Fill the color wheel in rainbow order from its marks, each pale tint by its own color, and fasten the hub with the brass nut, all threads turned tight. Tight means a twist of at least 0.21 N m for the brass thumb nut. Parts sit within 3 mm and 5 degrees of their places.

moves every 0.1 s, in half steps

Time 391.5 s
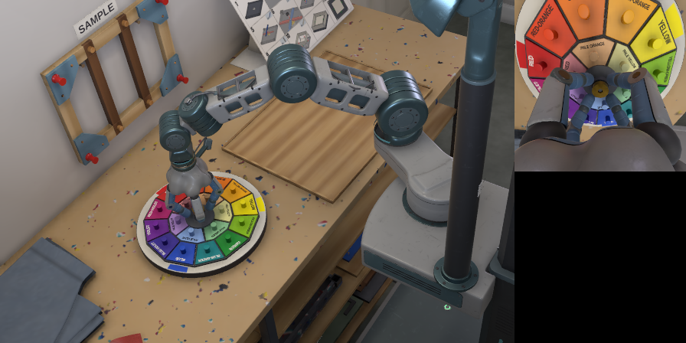C546 R419834538500600500528500404037t500472658i528500658m500528657r472500657e486744546

R500500500500384500500
R498498499500396500500
R500498500500414500500e502506501
R500500500500450500500
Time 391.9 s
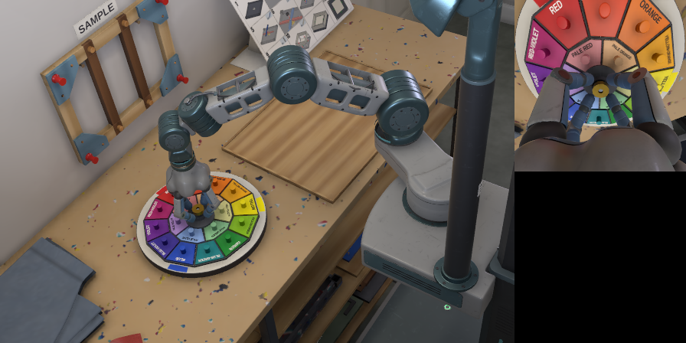C546 R419834538500600500586500449037t500472658i528500658m500528657r472500657e486745546

R502500501500482500500
R500500500
hold
hold
Rt500505500i495500500m500496500r505500500
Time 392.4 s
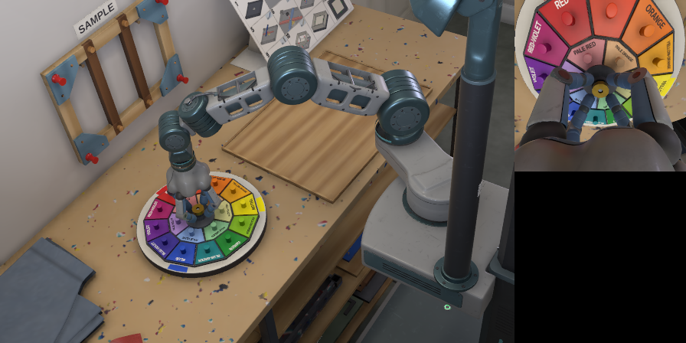C546 R419834538501600500590500457037t500472658i528500658m500528657r472500657e487745546

hold
Rt500505500i495500500m500496500r505500500
Rt500502499i497500499m500497499r503500499
Rt500505498i491500497m500492497r508500497
Rt500508496i487500494m500488495r513500494
R500500500t500508496i487500494m500488495
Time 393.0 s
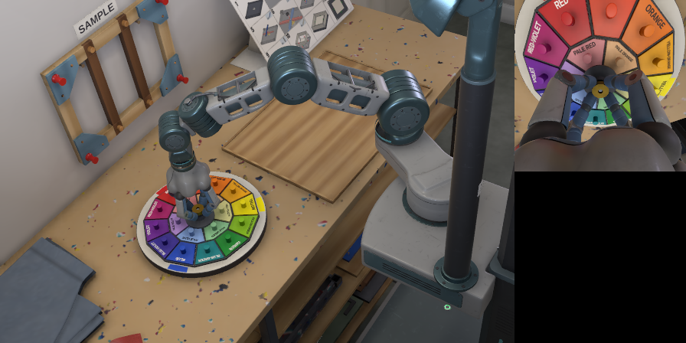C546 R419834538501600500590500456025t500478657i522500657m500522657r478500657e486745546

R500502500
R500502500499514502500t500507497
R500502500499540502500
R500502500500570500500
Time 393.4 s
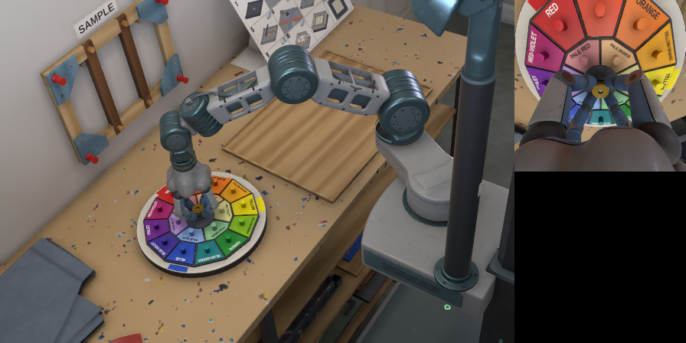C546 R419834538500600500580500440025t500478656i522500657m500522657r478500657e487745547

R500502500501594498500t500508497i487500494m500488494r512500494
R500502500500606500500t500509496i485500492m500486493r514500493e502502501
R500502500500610500500t500510495i483500491m500484492r516500492
R500502500500612500500t500510496
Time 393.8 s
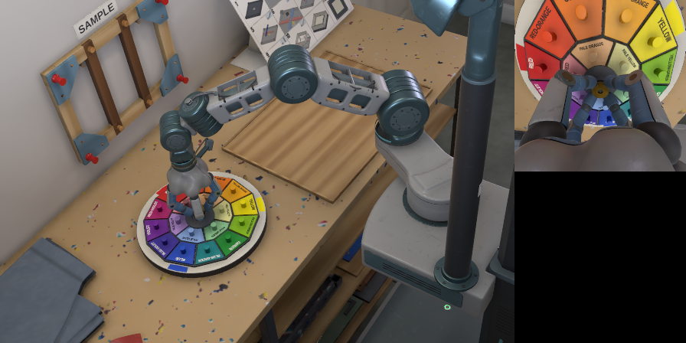C546 R419834538500600500515500401025t500479656i522500657m500522656r479500656e487745547

R500502500501612498500i483500492
R500502500500612500500
R500502500500612500500e502500501
R500502500500612500500
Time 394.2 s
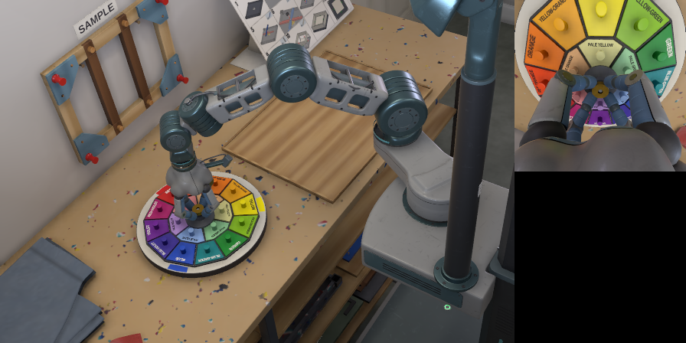C546 R419834538500600500447500415025t500478657i522500657m500522656r479500656e486743546

R500502500500612500500
R500502500500612500500
R500502500500612500500
R498502499500612500500e498504499
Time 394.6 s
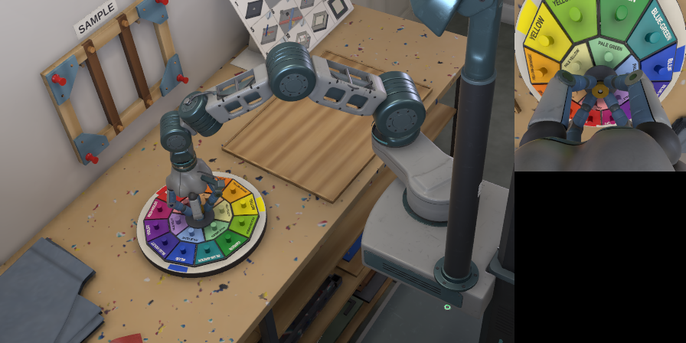C546 R419834538500600500402500481025t500478657i522500657m500522656r479500656e486742546

R498502499500612500500
R500500500500612500500
R498502499500612500500
R498502499500612500500
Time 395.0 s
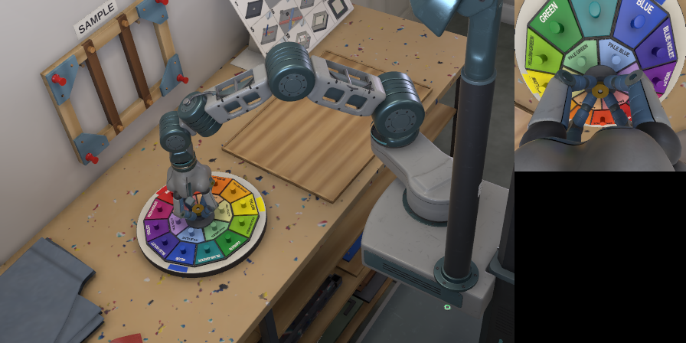C546 R419834538500600500426500567025t500478657i522500657m500522656r479500656e485742546

R498500499500612500500
R498502499500604500500e502500501
R498502499500590500500
R500500500500564500500
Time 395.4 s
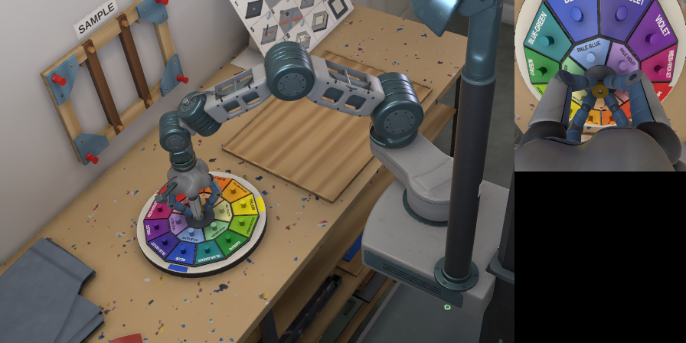C546 R419834538501600500486500599025t500478657i522500657m500522656r478500656e485742546

R500502500500532500500t500508497i486499494m500487495r513499494
Rt500509496i485499493m500486494r515499493
R500500500t500510495i484499492m500485492r516499492
hold
R500500500500502500500i484499492r516499492
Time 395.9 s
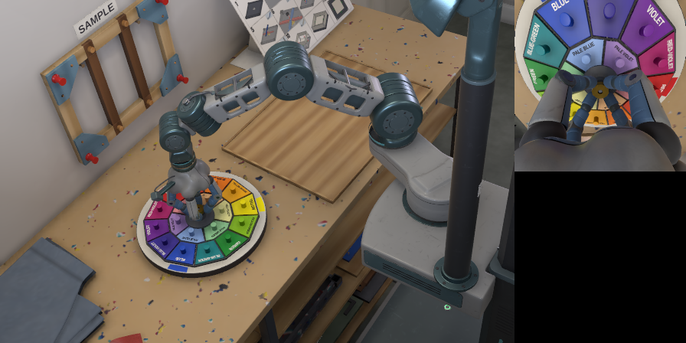C546 R419834538500600500495500600024t500479656i521500656m500522656r479500656e485741546

R500500500500520500500
R500500500500540500500
R500500500500562500500
R500500500502574501500
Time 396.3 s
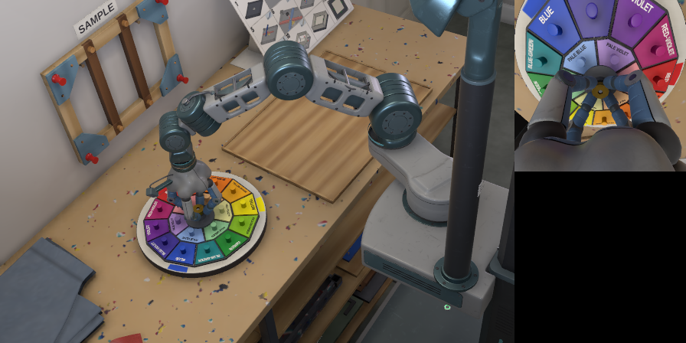C546 R419835538500600500521500598023t500480656i521500656m500521656r479500656e485741545

R500500500502572501500e503502499
R500500500500560500500
R500500500500536500500
R500500500500514500500
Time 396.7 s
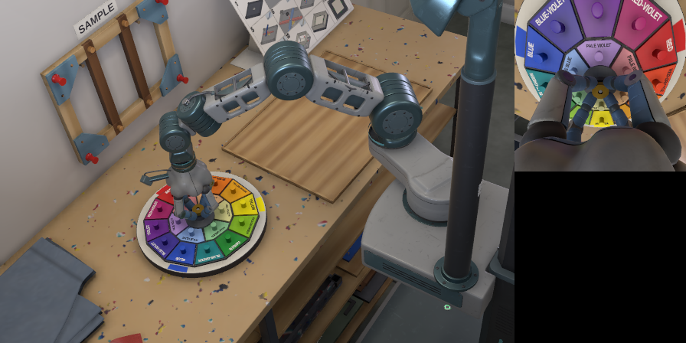C546 R419835538500600500557500582023t500480656i521500656m500521655r479500656e485741545

hold
hold
R500498500t500504499i492500497m500492497r508500497
R500494500t500501500i501500500m500501500r499500500
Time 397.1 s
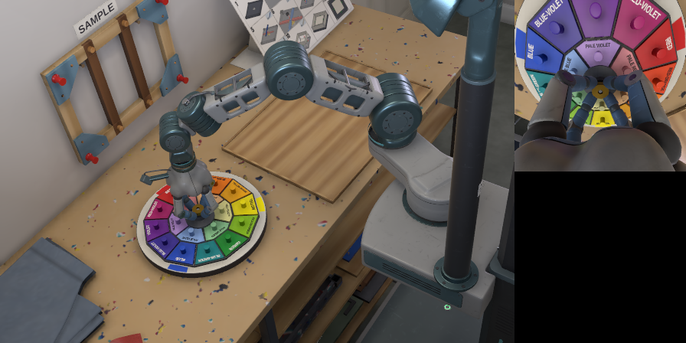C546 R419834538500600500559500581024t500479656i521500656m500522656r479500656e485741545

R500488500t500498500i502500500m500502500r498500500
R500480500t500496500i504500500m500504500r496500500
R500466500t500489500i511500500m500511500r489500500
R502452501t500480501i519500501m500518501r481500501
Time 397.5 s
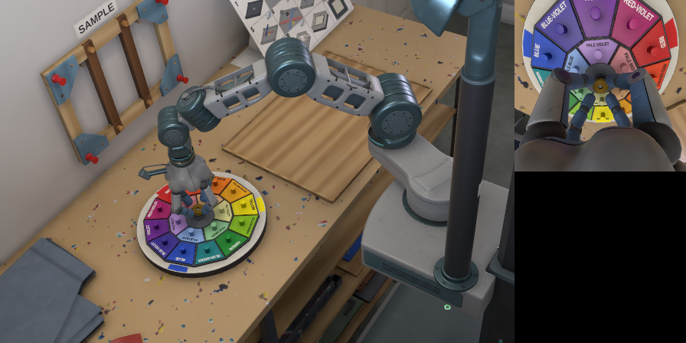C546 R419830538500600500559500581034t500474656i526500657m500527656r474500657e486739545

R506434496
R514418490m500510501
R531406476i505500500
R551402460r498500500
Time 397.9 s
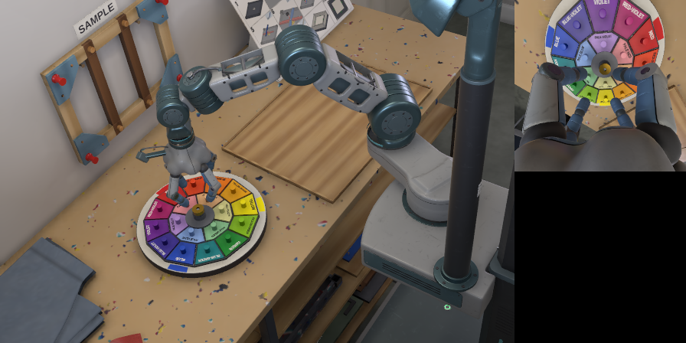C546 R424811534500600500559500581066t500457657i542500658m500542657r458500658e492731545

R575410442
R594426429m500501500
R607444421e585458490
R608460419e582472495
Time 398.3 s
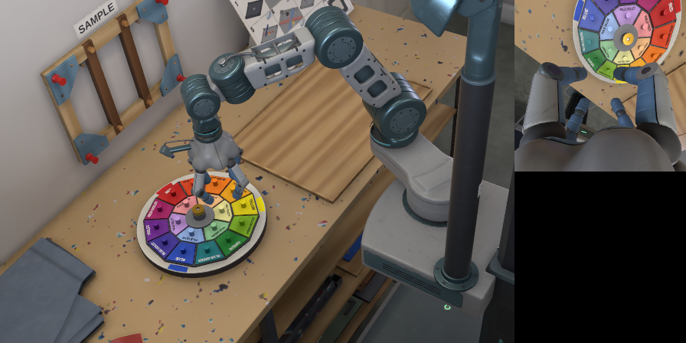C546 R444797519499600500559500581067t500457657i543500657m500543657r457500658e509721542

R594478429e566478496
R577490443
R551498458
R531500474
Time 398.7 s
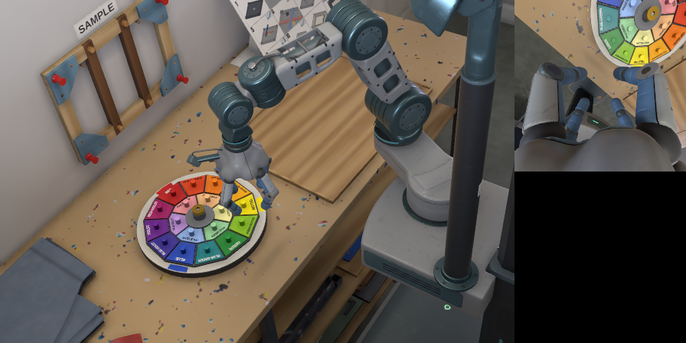C546 R458794508500600500559500580067t500457657i543500657m500543657r457500658e520717542

R516502488
hold
hold
hold
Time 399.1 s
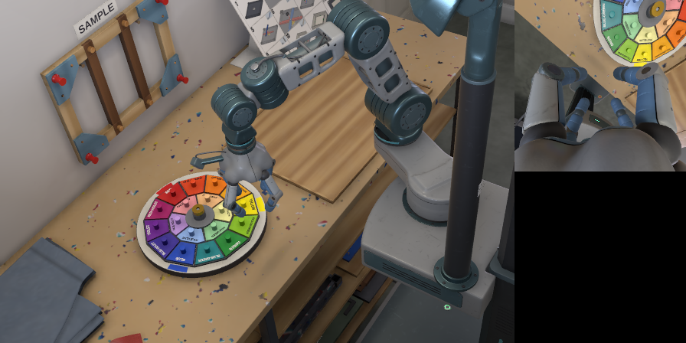C546 R459795508500600500559500581067t500457657i543500657m500543657r457500658e521716542

hold
hold
hold
hold
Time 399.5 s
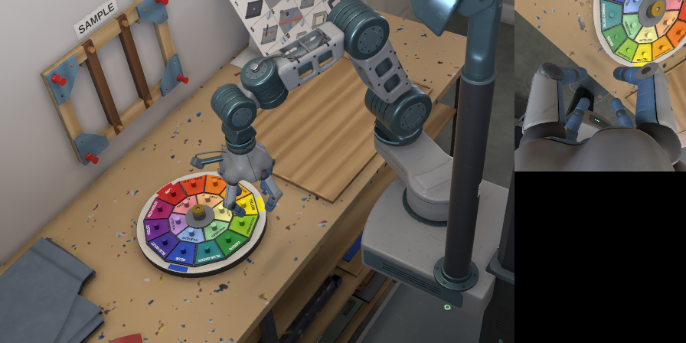C546 R459795508500600500559500581067t500457657i543500657m500543657r457500658e521716542

hold
hold
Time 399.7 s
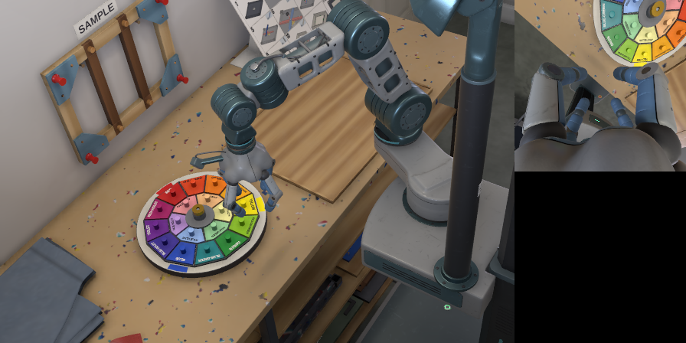C546 R459795508500600500559500581067t500457657i543500657m500543657r457500658e521716542

hold
hold
hold
hold
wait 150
done
